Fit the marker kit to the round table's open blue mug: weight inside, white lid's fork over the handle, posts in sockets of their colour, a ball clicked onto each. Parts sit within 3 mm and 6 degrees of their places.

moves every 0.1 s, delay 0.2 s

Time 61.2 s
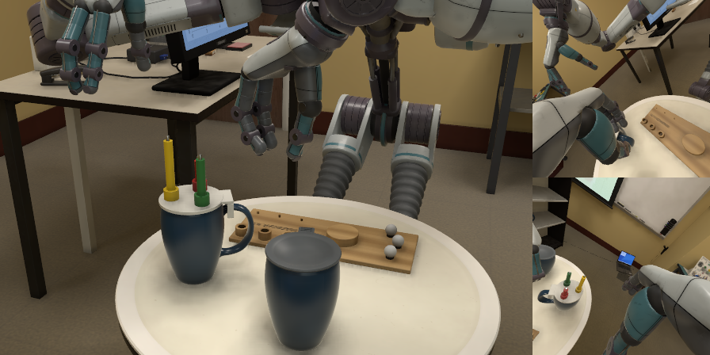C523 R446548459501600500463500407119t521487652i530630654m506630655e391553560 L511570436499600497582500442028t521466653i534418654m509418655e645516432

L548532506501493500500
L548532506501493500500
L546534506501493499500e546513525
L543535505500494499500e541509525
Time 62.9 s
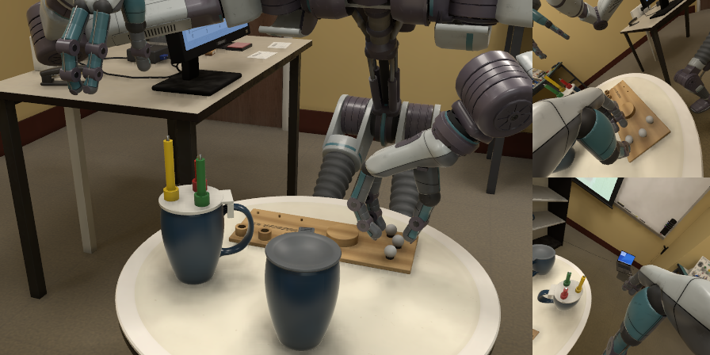C523 R446548459500600500463500407119t521487652i530630654m506630655e391552560 L549603442500600498591499459028t521466653i534418654m509418655e680529451

L501517500
L500516500
L500512500e499501499
L500506500
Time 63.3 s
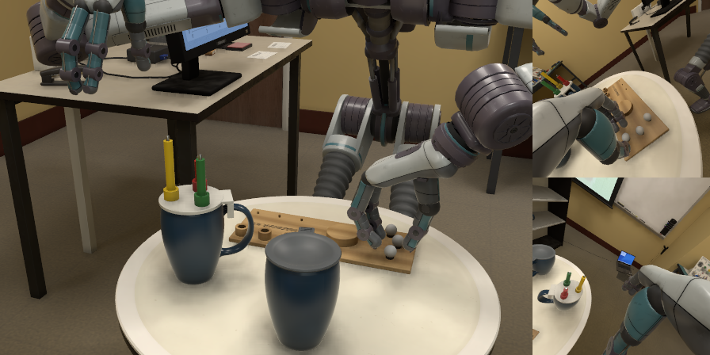C523 R446548459500600500463500407119t521487652i530630654m506630655e391552560 L550609442500600499592500460028t521466653i534418654m509418655e680532451

L500503500
hold
hold
hold
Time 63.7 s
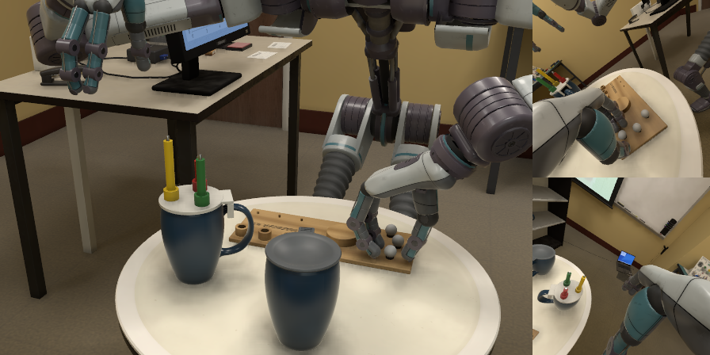C523 R446548459500600500463500407119t521487652i530630654m506630655e391552560 L550611442500600499592500460028t521466653i534418654m509418655e680532451

Lt500497500i500503500m500504500
Lt500495500i500504500m500506500
Li500504500
Lt500496500i500505500m500506500
Lt500497500i500504500m500506500
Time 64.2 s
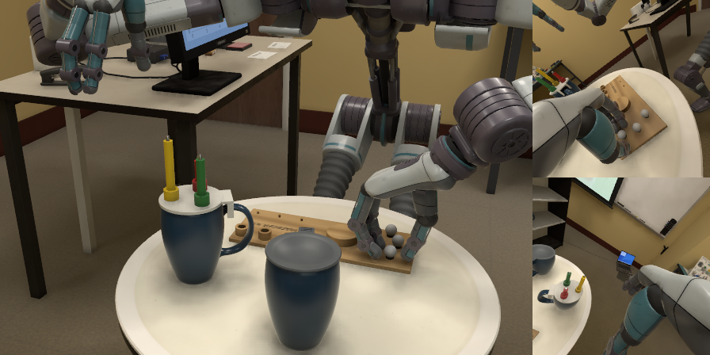C523 R446548459500600500463500407119t521487652i530630654m506630655e391552560 L550611442500600499592500460021t522463653i534421654m509422655e680532451

Lt500497500i500505500m500506500
Lt500497500i500505500m500506499
Lt500496500i499505500m500506499
Lt499500500i499500500m500501500
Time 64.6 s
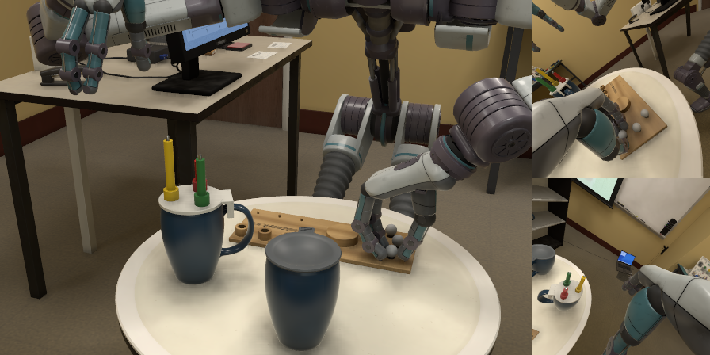C523 R446548459500600500463500407119t521487652i530630654m506630655e391552560 L550611442500600499592500460013t522460653i534425655m509428655e680532451

L500499500t500495498i499501499m499501499
L499496500t501490497i499503498m499503498
L499491500t501488496i499505498m499505497
L492482500t501490497i499506498
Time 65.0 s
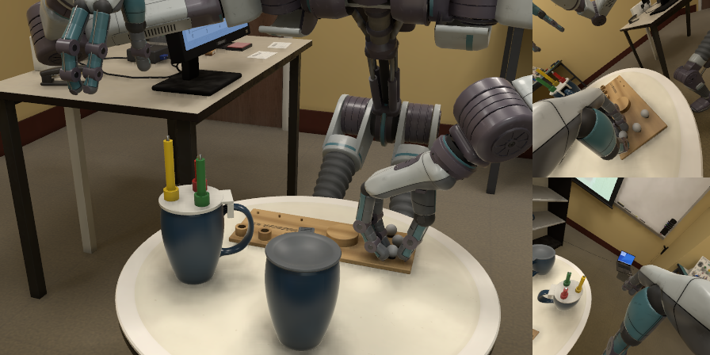C523 R446548459500600500463500407119t521487652i530630654m506630655e391552560 L550611442500600499592500460010t522459653i534427655m509431654e680531451

L481471499
L469464499m500504499e474485482
L461462498e467481478
L456462498
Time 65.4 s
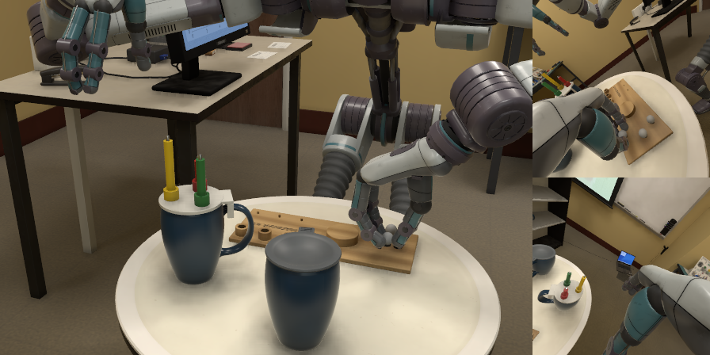C523 R447548459500600500463500407119t521487652i530630654m506630655e391552560 L545602441500600499592500460008t522457652i534427654m508432653e675528447

L454463498
L453464498e455483478
L452466498e454482480
L451466498499500500500e452482482
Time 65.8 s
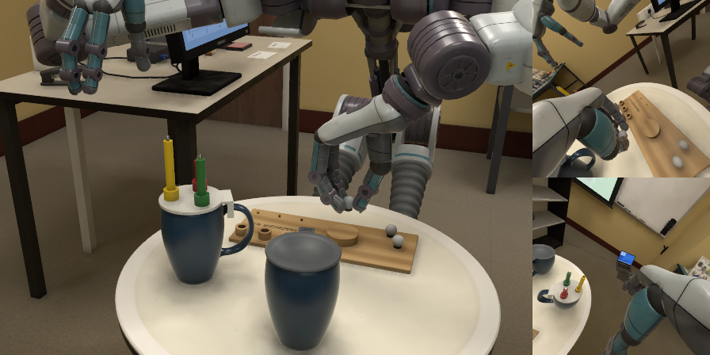C523 R446548459500600500463500407119t521487652i530630654m506630655e391553560 L527587440500600499592500460008t522457652i534427654m509432654e659521438

L451467497e454480485
L450470498e453481487
L449470498e452482489
L449473498e451485491
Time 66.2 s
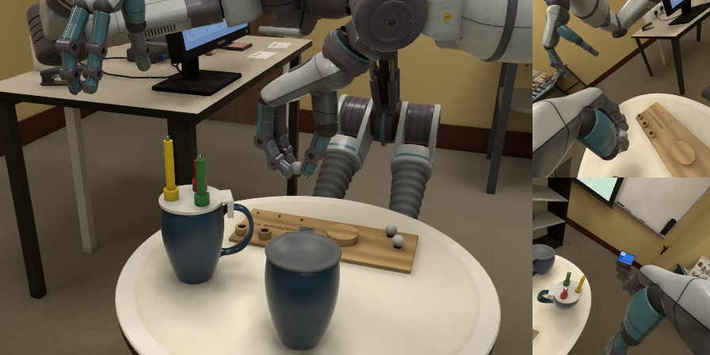C523 R446548459500600500463500407119t521487652i530630654m506630655e391552560 L507573439501600499592499460008t522457652i534427654m509432654e640513431

Re500502499 L450477498e451488493
L454482497e455491495
L464493499e465496497
L478501498
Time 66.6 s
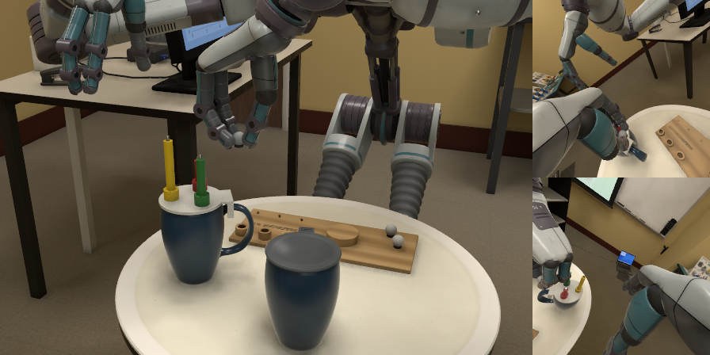C523 R446548459500600500463500407119t521487652i530630654m506630655e391553560 L487562438500600499592499460008t522457652i534427654m509432654e619508427

L491507499
L499510500t500491497m500503498
L500506500
L500503500
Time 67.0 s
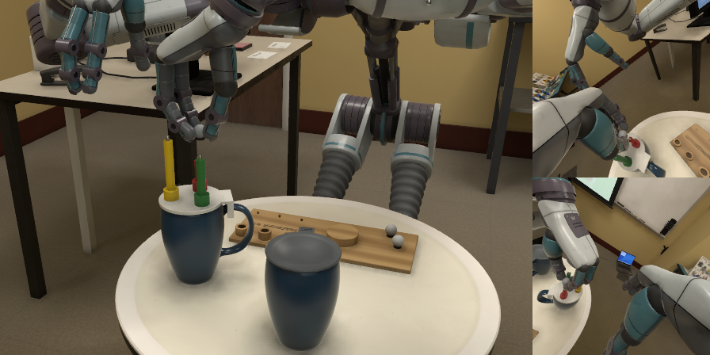C523 R446548459500600500463500407119t521487652i530630654m506630655e391552560 L479563437500600499592499460008t522457652i534427654m509432654e614508426

hold
hold
hold
L499503500
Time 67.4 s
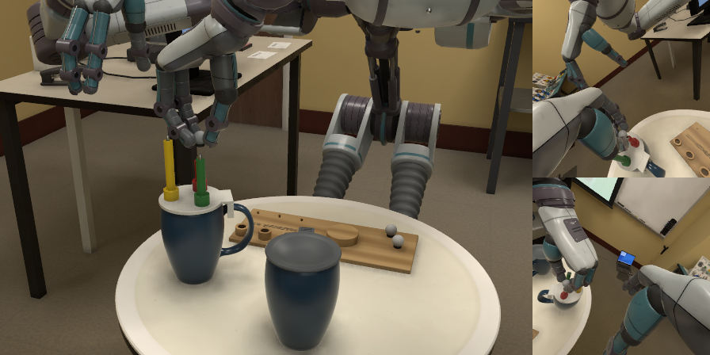C523 R446548459500600500463500407119t521487652i530630654m506630655e391552560 L479564437500600499592500460008t522457652i534427654m509432654e614509426

L497506500500501500500
L497510500
L499511500
L500511500
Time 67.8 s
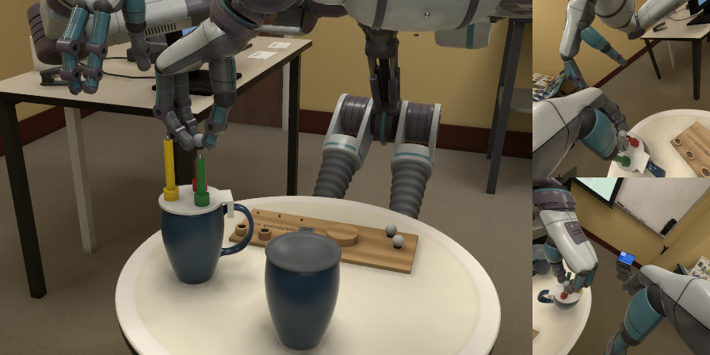C523 R446548459500600500463500407119t521487652i530630654m506630655e391552561 L478566437500600499591500459008t522457652i534427654m509432654e613510426

L500509500e502500500
L500507500e502499500
L500504500e502500500
hold
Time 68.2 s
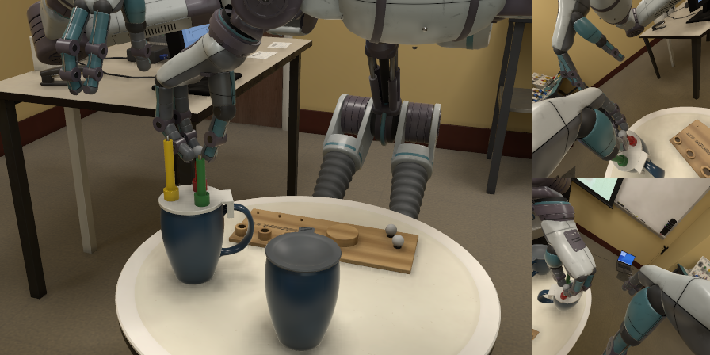C523 R446548459500600500463500407119t521487652i530630654m506630655e391552560 L478570437500600499591500459008t522458652i534427654m509432654e613511426

L500502500
L500500500
L500497500
L500496500
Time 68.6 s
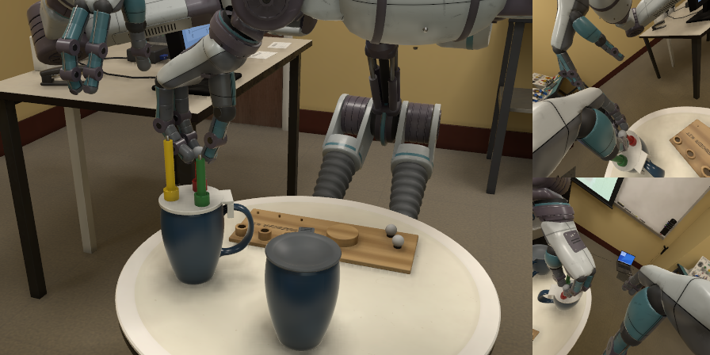C523 R446548459500600500463500407119t521487652i530630654m506630655e391552560 L478570438500600499591500459008t521458652i534427654m509432653e613511426

L500495500
L500496500t499491498m500502500
hold
hold
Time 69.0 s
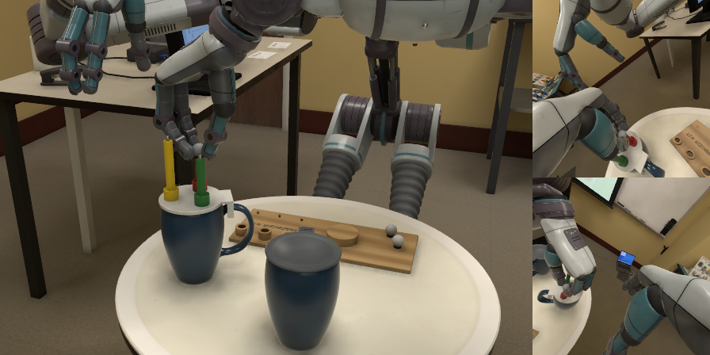C523 R446548459500600500463500407119t521487652i530630654m506630655e391552560 L478568437500600499591500459008t521458652i534427654m509432654e613511426

hold
L500502500
L500504500
L500505500
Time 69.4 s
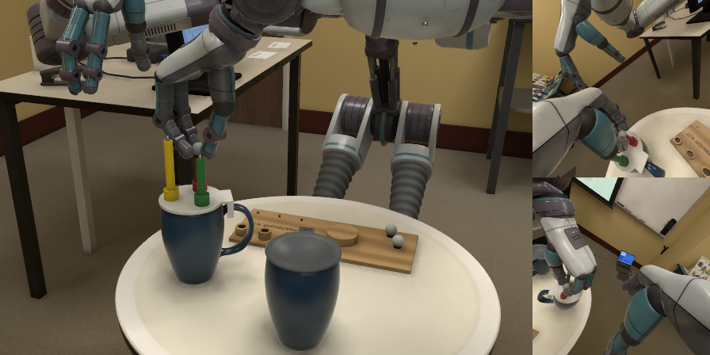C523 R446548459500600500463500407119t521487652i530630654m506630655e391552560 L478569437500600499591500459008t520457653i534427654m509431655e613511426

L500504500
hold
hold
Lt501493498i499505499
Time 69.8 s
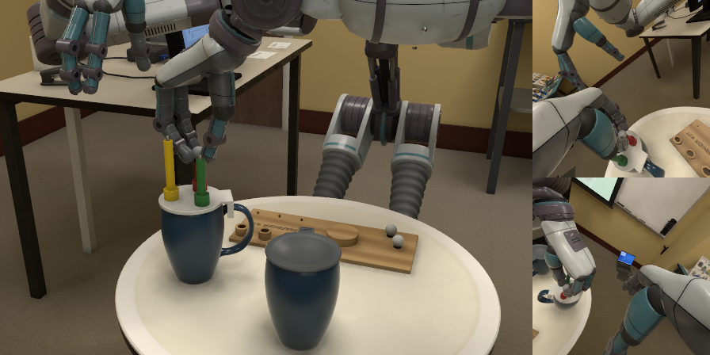C523 R446548459500600500463500407119t521487652i530630654m506630655e391552560 L478570437500600499591500459008t520457653i534427654m509431655e613512426

Lt500498500i500502500m500501500
Lt500501500i500499500m500499500
hold
Lt500501500i500499500m500498500
Li500499500
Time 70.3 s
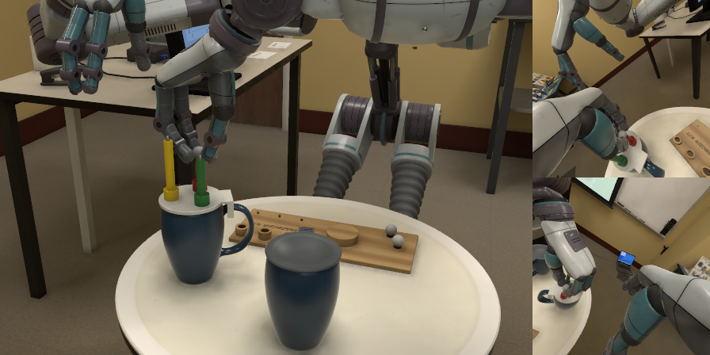C523 R446548459500600500463500407119t521487652i530630654m506630655e391552560 L478570437500600499591500459010t520459653i534427655m509431655e613512426

Lt500503500i500497500m500496500
Lt500507500i500492500m500490500
Lt501508500i500491500m500489500
Lt501505500i500495500
Lt501501500
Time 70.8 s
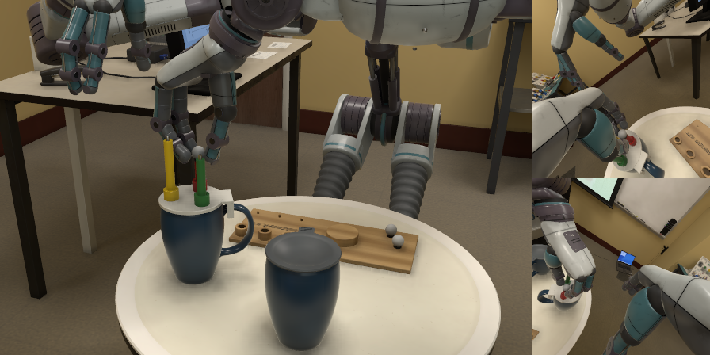C523 R446548459500600500463500407119t521487652i530630654m506630655e391552560 L478570437500600499591500459025t520465653i534419655m509421655e613512426

hold
L500499500
L500494500
L500487500
L503478501e506487502
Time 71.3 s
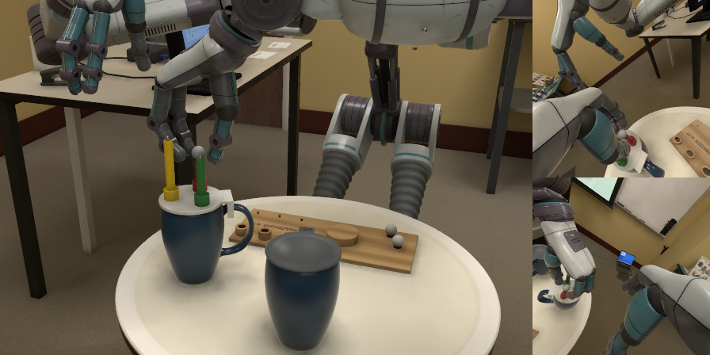C523 R446548459500600500463500407119t521487652i530630654m506630655e391552560 L478570437500600499591500459029t521466653i534417655m509418655e613512426

L510475502500499500500
L525482504500497500500
L540494505500495500500
L551507506500494500500e554500507
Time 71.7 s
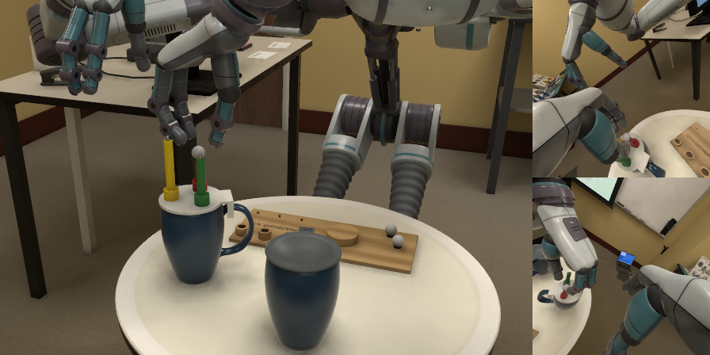C523 R446548459501600500463500407119t521487652i530630654m506630655e391552560 L480562438500600499592500460029t521466653i534417655m509418655e618507427

L555515507500493500500e556501511
L555520508501493500500e557506513
L554523508501494500500e556510516
L552525508501494499500e553512517
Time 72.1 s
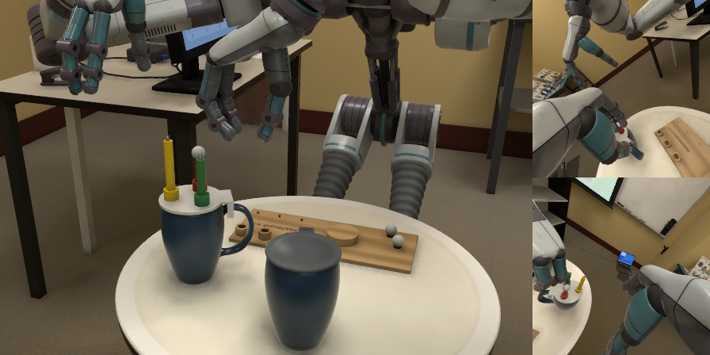C523 R447548459501600500463500407119t521487652i530630654m506630655e391553560 L501565441499600498595500469029t521466653i534417655m509417655e640508432

L552526507501494499500e553512520
L551528507501494499500
L550529507500495500500
L549531508500495500500
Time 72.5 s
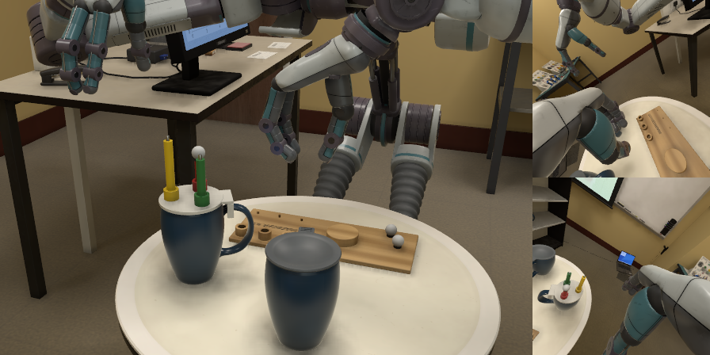C523 R446548459501600500463500407119t521487652i530630654m506630655e391553560 L522575444499600499597500477029t521466653i534417655m509417655e662513440

L548532507500494499500e546516529
L546534506500494499500e542513530
L542534506500495499500
L532531505501497500500
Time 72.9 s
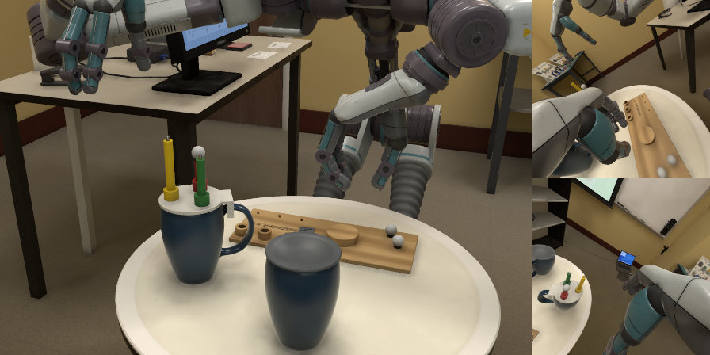C523 R446548459501600499463500407119t521487652i530630654m506630655e391553560 L542588447500600498599500485029t521466653i534417655m509417655e681520452

L521525503501498500500
L510519501
L504514500
L500508500
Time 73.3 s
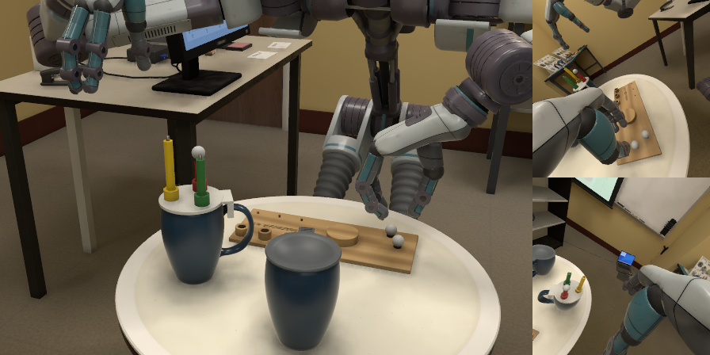C523 R447548459500600499463500407119t521487652i530630654m506630655e391553560 L554600450499600499599501490029t521466653i534417655m509417655e690526460

L500505500
hold
hold
hold
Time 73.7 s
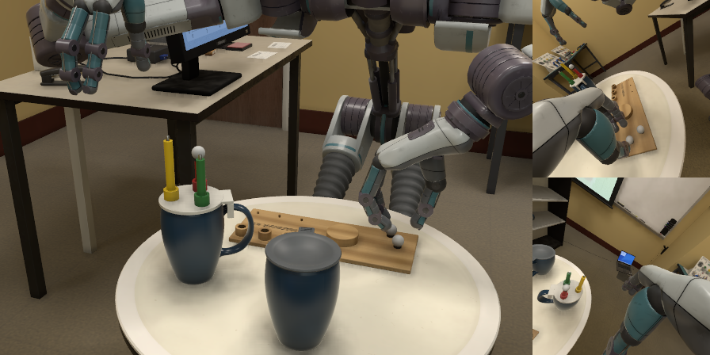C523 R446548459500600500463500407119t521487652i530630654m506630655e391553560 L554603450500600499599500489029t521466653i534417655m509417655e690526460

L500503501499499500500
L501507501
L502513501
L501517501500499500500
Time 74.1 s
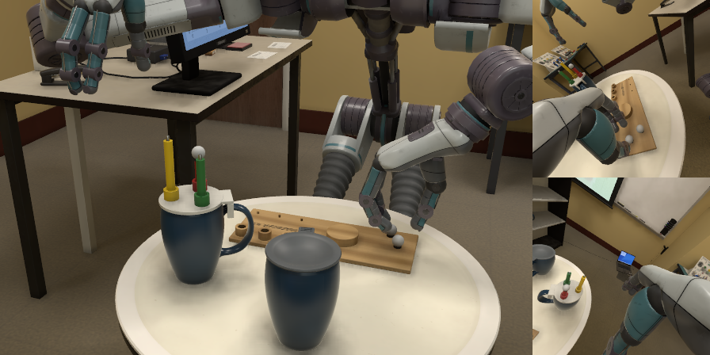C523 R446548459500600500463500407119t521487652i530630654m506630655e391553560 L554604450500600498600500490029t521466653i534417655m509417655e690527460

L501517501e499503499
L500513500e497501498
L500507500
L500505501
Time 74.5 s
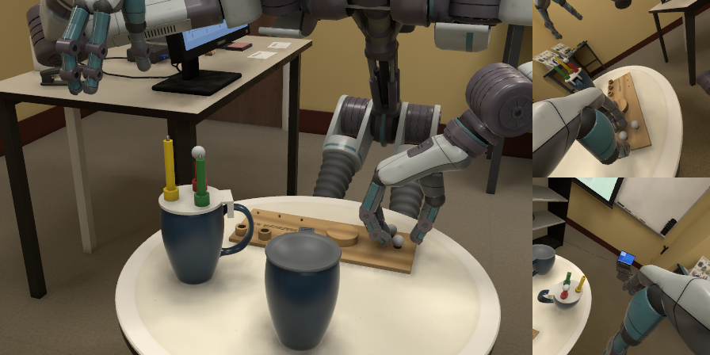C523 R446548459500600500463500407119t521487652i530630654m506630655e391552560 L555610450500600498600500491029t521466653i534417655m509417655e689528459

hold
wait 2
Lt500497500i500503500m500504500
Lt500495500i500505500m500505500
Li500505500m500505500
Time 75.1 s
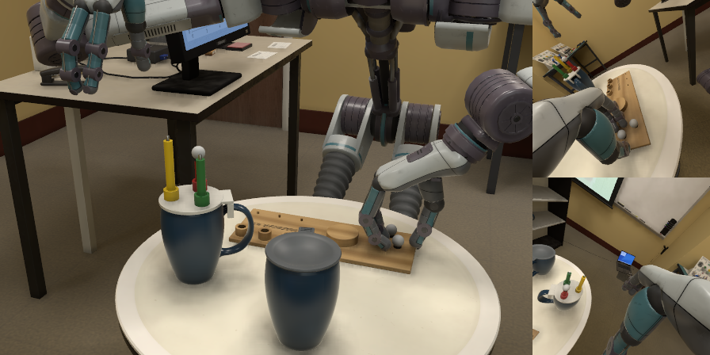C523 R446548459500600500463500407119t521487652i530630654m506630655e391553560 L555611450500600498600500491028t521466653i534418655m509418655e689529459

Lt500496500i500505500m500505500
Lt500497500i500505500m500505500
Lt500497500i500505500m500505500
Lt500496500i500505500m500506500
